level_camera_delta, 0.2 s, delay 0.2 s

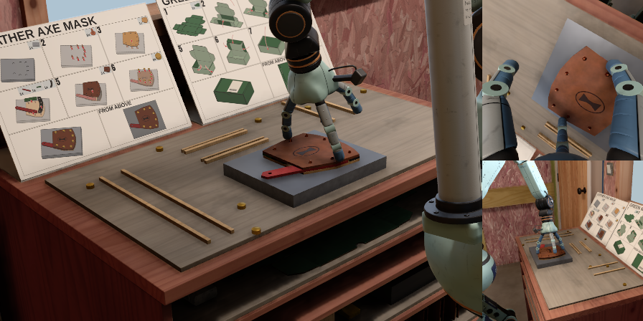R 136 558 1400, 27 94 21, -75 34 -57, 142, tips 0 -81 147, 70 40 147, -71 40 147. Base. Camera 630, -2 40 92, 100 4 0

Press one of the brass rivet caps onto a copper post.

R495495496500500501500t500502500i498500500m502500500 B500500500
